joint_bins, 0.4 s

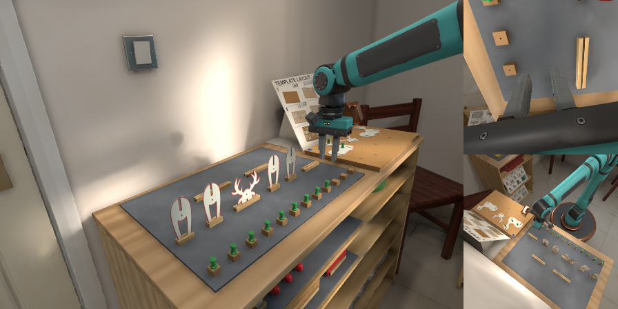R joints 3 -6 115 0 70 67, 581 -25 68, 0 -1 -100, 94 35 0, 26. Base. Camera 47 574 377, 83 -43 -35, -48 -88 -6

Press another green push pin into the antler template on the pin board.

102 112 148 128 124 154 60 128 128 128
